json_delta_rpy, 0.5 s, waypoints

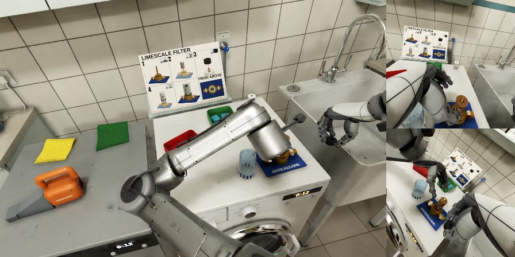R 477 -54 185, 0 1 -100, 89 46 0, 19, tips 15 31 134, 25 65 135, 7 68 135, -12 61 131. L 555 74 158, 23 -63 -74, -94 -35 0, 70, tips 12 -8 134, 25 -94 135, 6 -94 135, -11 -94 131. Base. Camera 69 350 663, 75 -1 -66, -10 -99 -10

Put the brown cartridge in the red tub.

{"right": {"position": {"x": -0.1, "y": 0.0, "z": 0.0}, "grip": 0.04, "thumb": {"thumb_x": -4.9, "thumb_y": 10.5, "thumb_z": -2.9}, "index": {"index_x": -0.1, "index_y": -2.1, "index_z": -1.2}, "middle": {"middle_x": 0.5, "middle_y": -6.8, "middle_z": -2.2}}, "left": {"position": {"x": 8.8, "y": -19.2, "z": -26.5}, "grip": 0.56, "thumb": {"thumb_x": 0.9, "thumb_y": -5.8, "thumb_z": 0.0}, "index": {"index_x": 0.0, "index_y": 6.0, "index_z": 0.0}, "middle": {"middle_x": 0.0, "middle_y": 5.2, "middle_z": 0.0}, "ring": {"ring_x": 0.0, "ring_y": 7.5, "ring_z": 0.0}}, "base": {"forward": -0.1, "left": 0.0, "turn_left": 0.0}}
